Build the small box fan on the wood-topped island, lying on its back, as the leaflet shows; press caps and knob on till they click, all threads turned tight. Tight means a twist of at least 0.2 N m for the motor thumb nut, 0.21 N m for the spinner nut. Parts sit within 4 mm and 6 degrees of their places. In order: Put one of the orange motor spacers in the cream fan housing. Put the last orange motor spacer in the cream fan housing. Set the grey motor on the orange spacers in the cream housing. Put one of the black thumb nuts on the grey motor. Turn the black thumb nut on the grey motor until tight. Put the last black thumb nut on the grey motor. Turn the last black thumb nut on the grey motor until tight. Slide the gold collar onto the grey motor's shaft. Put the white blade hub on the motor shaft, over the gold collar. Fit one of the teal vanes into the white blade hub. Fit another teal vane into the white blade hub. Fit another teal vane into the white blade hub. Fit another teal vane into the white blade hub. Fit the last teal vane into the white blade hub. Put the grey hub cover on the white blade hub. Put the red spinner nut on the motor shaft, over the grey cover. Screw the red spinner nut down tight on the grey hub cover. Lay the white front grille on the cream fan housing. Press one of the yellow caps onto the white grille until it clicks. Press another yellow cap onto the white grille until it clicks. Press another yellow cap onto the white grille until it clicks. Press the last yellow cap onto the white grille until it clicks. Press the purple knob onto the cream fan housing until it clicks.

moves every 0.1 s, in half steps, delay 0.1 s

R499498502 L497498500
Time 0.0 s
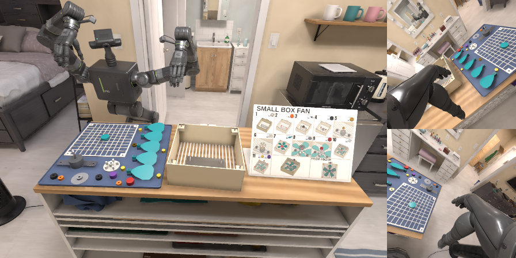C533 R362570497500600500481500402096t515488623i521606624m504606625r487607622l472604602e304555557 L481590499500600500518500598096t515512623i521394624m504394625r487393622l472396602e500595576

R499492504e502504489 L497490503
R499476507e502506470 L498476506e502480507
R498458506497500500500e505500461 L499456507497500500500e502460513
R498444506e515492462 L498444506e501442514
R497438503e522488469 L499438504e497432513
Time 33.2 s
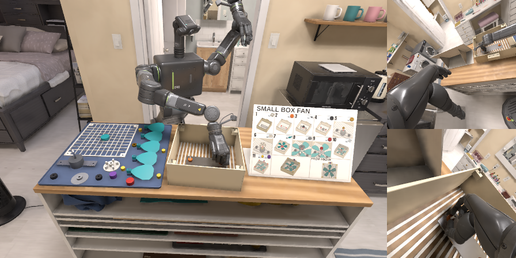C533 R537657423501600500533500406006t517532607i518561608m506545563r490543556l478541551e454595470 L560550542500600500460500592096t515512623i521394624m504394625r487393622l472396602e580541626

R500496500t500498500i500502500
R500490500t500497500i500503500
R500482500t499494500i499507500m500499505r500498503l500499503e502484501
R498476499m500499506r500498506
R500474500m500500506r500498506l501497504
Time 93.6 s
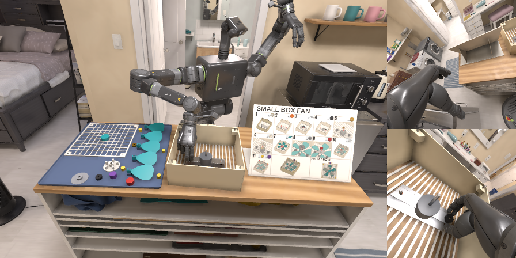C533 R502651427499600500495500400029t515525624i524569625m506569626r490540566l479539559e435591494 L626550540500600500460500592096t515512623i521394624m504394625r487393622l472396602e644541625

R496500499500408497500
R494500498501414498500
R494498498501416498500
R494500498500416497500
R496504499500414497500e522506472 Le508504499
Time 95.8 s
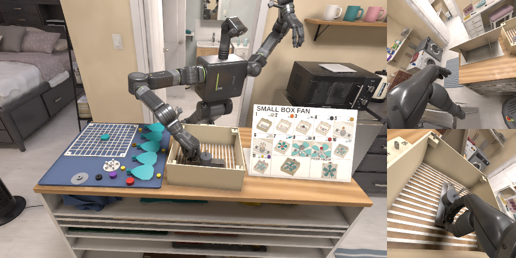C533 R502651426500600500593499464019t515529624i524564625m506564626r490540563l479539556e433596497 L626550540500600500460500592096t515512623i521394624m504394625r487393622l472396602e644541625

R496500502500554500500
R496500502500578500500
R496502502500584500500t501505499m500496499r500501499l500500499
R496502502500586500500i500497499l500501499
R496502502500588500500t501506499i500496499m500495498r499501498l500501498
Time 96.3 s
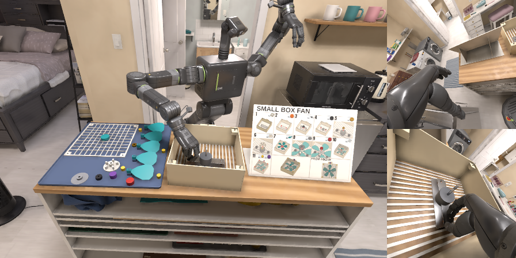C533 R502651426500600500565500424019t515530624i524564625m507564626r490541560l478540554e430597501 L626550540500600500460500592096t515512623i521394624m504394625r487393622l472396602e644541625

R496502502500592500500t501505499
R499500502500596500500i499496499r500500498
R499502502499602502500
R499502502499610502500
R499502502499618502500
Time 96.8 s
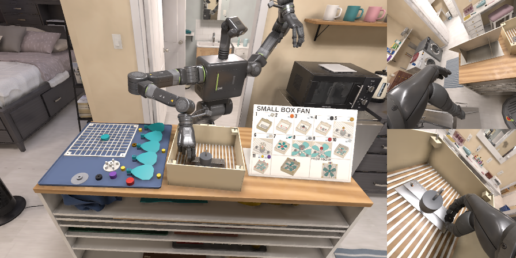C533 R502651427500600500501500400018t515530624i524564625m507564625r490542558l478541553e434595496 L626550540500600500460500592096t515512623i521394624m504394625r487393622l472396602e644541625

R499502502502622501500
R499502502502622501500e603480422
R499502502502620501500
R499502502502620501500e605480441
R500502503502622501500e604468451
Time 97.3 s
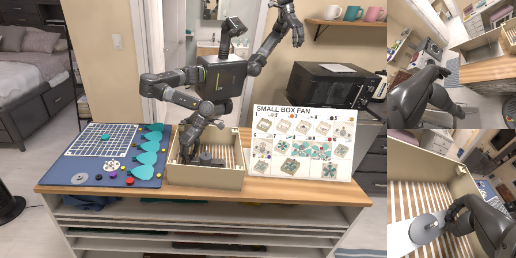C533 R502652426500600499412500453019t515529624i524563625m507563625r490542558l478541553e457591477 L626550540500600500460500592096t515512623i521394624m504394625r487393622l472396602e644540625

R499502502502622501500e604460461 Le507506495
R499500502502622501500e593476467
R499500502500594500500
R499500502500550500500t503507498i499498499l501500499
hold
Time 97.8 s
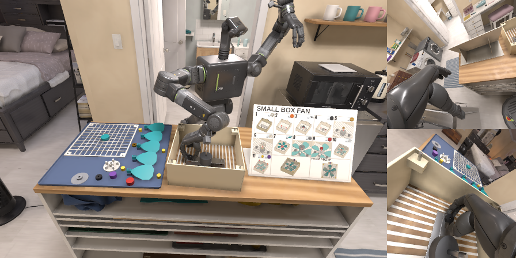C533 R502652426499600500407499536019t514529624i524563625m507563625r490542558l478541553e472586471 L626550540500600500460500592096t515512623i521394624m504394625r487393622l472396602e644541625

R499500502501502498500t503505499m499497499
Rt502504499r500500501l500500501
hold
Rt500503500i500498500m500498500
Rt500501500i500499500m500499500r500500499l500500499
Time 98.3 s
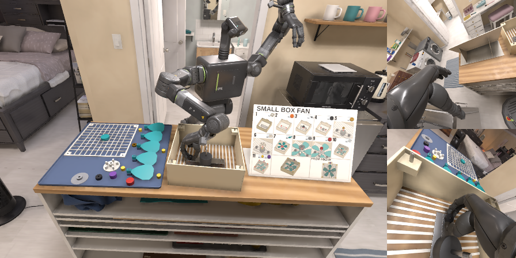C533 R502651426499600500409499542019t516529624i524564625m506564626r490542558l478541553e473587471 L626550540500600500460500592096t515512623i521394624m504394625r487393622l472396602e644541625

Rt500499500i500501500m500501500
Rt500498500i500501500
Rt500498500i500502500m500502500
Rt500497500i500503500m500503500
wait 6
R496498502500490500500i500499500
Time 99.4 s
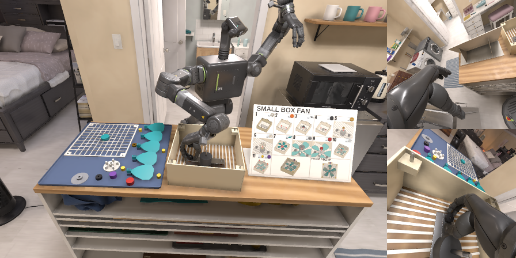C533 R502652426500600500409499542027t515526624i524568625m506568626r490542557l478541552e473587471 L626550540500600500460500592096t515512623i521394624m504394625r487393622l472396602e644541625

R496496502500452500500e492486506
R496494502500410500500i499500500m500502500r500500502l500500502
R496496502500386500500i500501500r500499504l501498503e452472524
R496498502500382500500t500499500l501498505
R496500502500380500500i500501500l500500503
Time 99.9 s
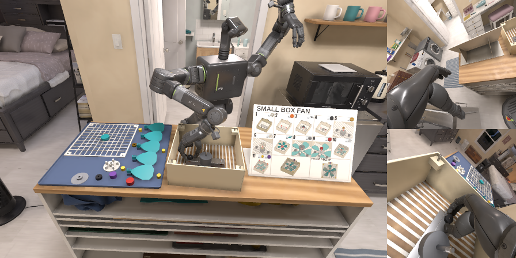C533 R502651426499600500401499485028t515525624i524568625m506569626r490541560l479540554e466583474 L626550540500600500460500592096t515512623i521394624m504394625r487393622l472396602e644541625

R497500503500380500500r500500502l500500503
R497500503501380498500
R496500502500380497500r500500502l500500502
R496500502500380497500r500500502l500500502
R496500502498382499500
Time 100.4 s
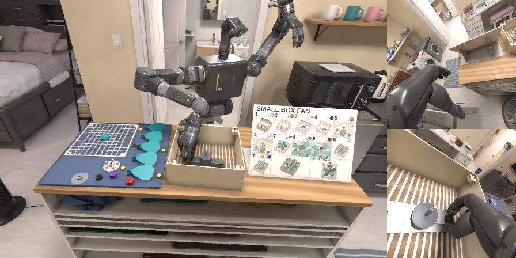C533 R502651427499600500460500408029t515525624i524569625m506569626r490541563l478539558e445586486 L626550540500600500460500592096t515512623i521394624m504394625r487393622l472396602e644541625

R494498500498390499500r500500502
R494500500498398499500
R496500499500408497500
R496500499501412498500
R494500498501416498500
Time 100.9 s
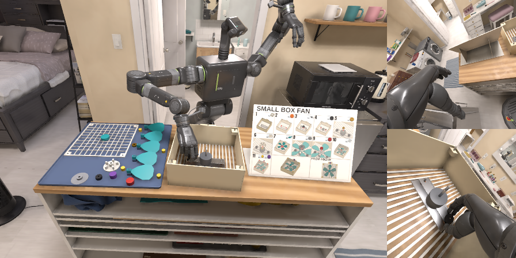C533 R502651427499600500545500410029t515525624i524569625m506569626r490541566l478539560e431595500 L626550540500600500460500592096t515512623i521394624m504394625r487393622l472396602e644541625

R494500498500416497500
R496502499500416497500
R497504500500418497500e528504466 Le508504497
R497504500500442497500
R499502502
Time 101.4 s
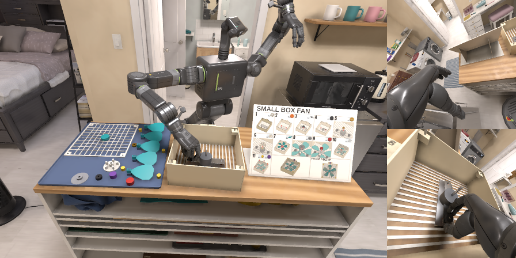C533 R502651426500600500591500459029t515525624i524569625m506569626r490541566l478539560e432596498 L626550540500600500460500592096t515512623i521394624m504394625r487393622l472396602e645541625

hold
hold
hold
Rt500504500i500495500m500494499
hold
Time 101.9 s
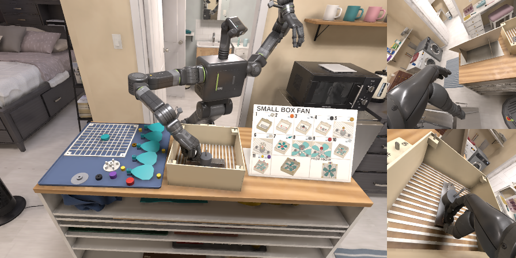C533 R502651427501600500593499464029t515525624i524569625m506569626r490541566l478539560e433597497 L626550540500600500460500592096t515512623i521394624m504394625r487393622l472396602e645541625

Rt500504500i500495500m500495500
R497500500t500504500i500495500m501500500
Ri500495500
Rt500502499i500499499m500498499
Rt500505499i499498499m499496499r500500498l501500498
Rt500503499m500497500r500500497
Rt500504499i499497499l501500497
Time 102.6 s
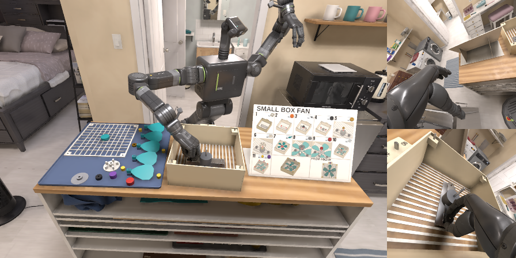C533 R502651426501600500593499464020t515529624i524563625m506564625r490541565l479539559e433597496 L626550540500600500460500592096t515512623i521394624m504394625r487393622l472396602e645541625

Rr499500497
R496500502499514502500t500505499m500497499l500500498
R494500500499544502500r500501498l500501498
R494500500500570500500r500501498
R496502502500582500500i500496499l500501498
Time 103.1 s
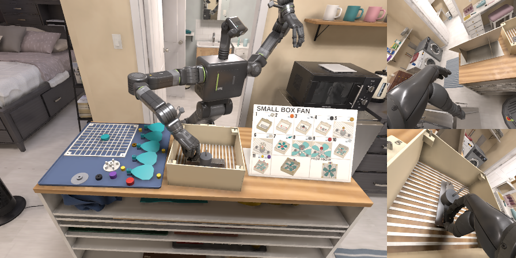C533 R502651426500600500589500454019t515529624i524563625m507564626r490541561l479540556e432597498 L626550540500600500460500592096t515512623i521394624m504394625r487393622l472396602e645541625

R496502502500586500500
R496502502500588500500t500506499i499495499m500496499r500501499
R496502502498590499500r500501498l500500499
R497500500500594500500m499495498
R497502500500598500500
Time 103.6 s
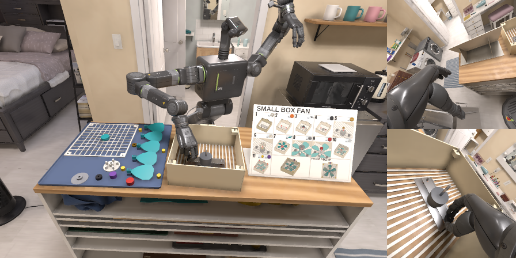C533 R502652427500600500538500407018t515530624i524563626m507564626r490542559l478541553e430597500 L626550540500600500460500592096t515512623i521394624m504394625r487393622l472396602e645541625

R497502500500608500500
R497502500499618502500
R499502502499622502500
R499502502499620502500e601474421
R496502502500620500500
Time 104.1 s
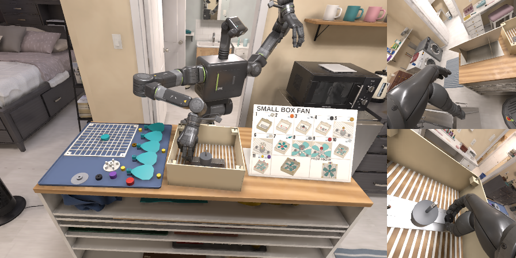C533 R502652426500600499450499413018t515530624i524563625m506563625r490542558l478541553e443594486 L626550540500600500460500592096t515512623i521394624m504394625r487393622l472396602e644541625

R496500502500622500500e605484438
R497502503502622501500t502506498m501498499l500501499e606478446
R499502502502620501500e605460456
R499502502500620500500e597466465
R497500500500606500500e578482475
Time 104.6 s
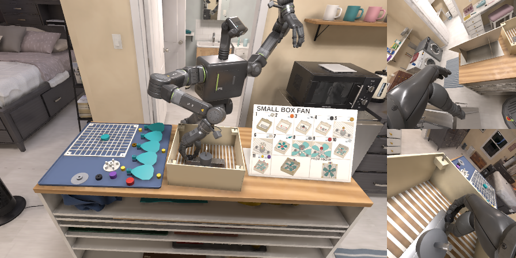C533 R502652426499600500400499505018t514530624i524563625m507564625r490542558l478542552e469586472 L626550540500600500460500592096t515512623i521394624m504394625r487393622l472396602e645540625

R499500502500564500500
hold
hold
hold
Rt502505499i499497499
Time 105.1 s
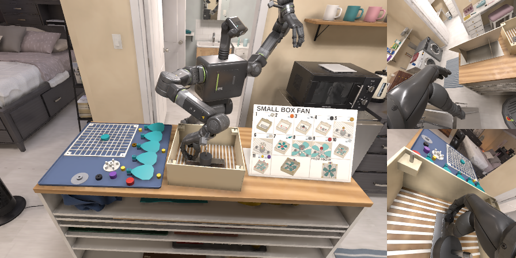C533 R502652426499600500409499542018t515530624i524563625m507564625r490542558l478542552e473586471 L626550540500600500460500592096t515512623i521394624m504394625r487393622l472396602e645541625

Rt501502500i500499500m500499500
Rt499500500i500501500m500501500
Rt499499500m500501500
Rt499498500i500501500m500502500
Rt500497500i500502500m500502500
Rt500496500i500503500m500503500
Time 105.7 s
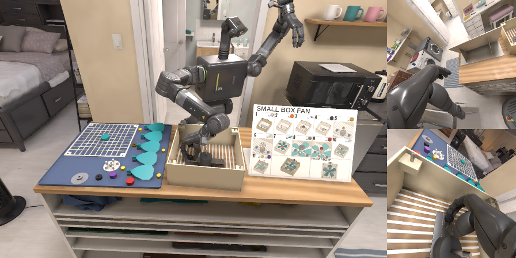C533 R502652426499600500409499541022t515528624i524565626m507566625r490542558l478542552e473586471 L626550540500600500460500592096t515512623i521394624m504394625r487393622l472396602e645541625

Rt500496500i499503500
Rt500497500i499501500
Rt500498500
Rt500498500
hold
R496500502500498500500
R494498500500464500500
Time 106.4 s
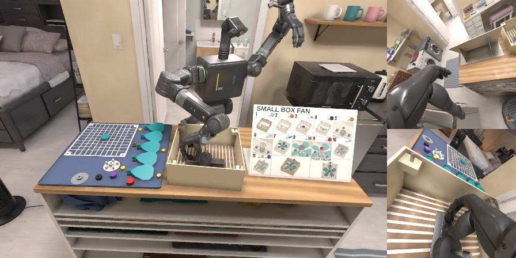C533 R502652426499600500409499541029t514524624i523568626m507569625r490542558l478542552e473586471 L626550540500600500460500592096t515512623i521394624m504394625r487393622l472396602e645541625

R494494500500422500500t501500500e475478513
R496494502500390500500t500501500
R497496503500382500500i500502500r500500503l501498503
R497500503500382500500r500500504l500499503e434490533
R496500502501382498500i500501500r500499503l501498505
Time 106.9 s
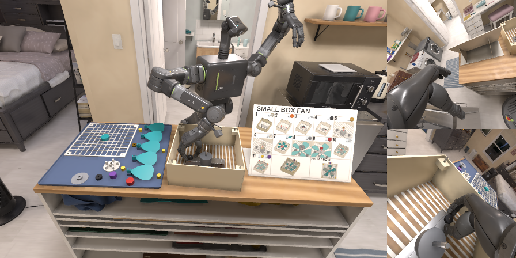C533 R502651426499600500408499461030t515524624i523569626m507569625r490542560l478540554e460582477 L626550541500600500460500592096t515512623i521394624m504394625r487393622l472396602e645540625

R496500502501380498500r500500502e412522548
R496500502500380500500r500500502l501499503
R496500502498380499500t500500501r500500502l500500502
R496500502500380497500r500500502
R496500502500386497500r500500502l500500501
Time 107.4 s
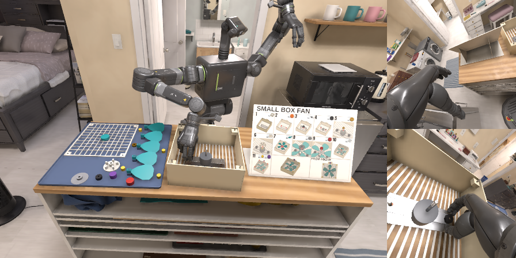C533 R502651426499600500483500402030t515524625i523569626m507569625r490542564l479539559e437590492 L626550540500600500460500592096t515512623i521394624m504394625r487393622l472396602e645541625

R494500500498396499500
R494498500498404499500r500499501e475514531
R496500499501412498500
R496498499501414498500r500499501
R494502498501418498500
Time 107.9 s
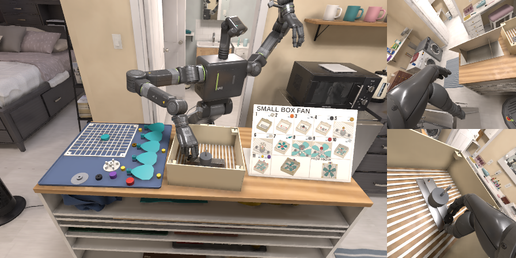C533 R502651427499600500559501419030t515524625i523569626m507569625r490541565l479539559e430595501 L626550540500600500460500592096t515512623i521394624m504394625r487393622l472396602e645540625

R494502498501416498500
R496504499500414497500e525502466
R498502499500432497500
R500500500500464497500
hold
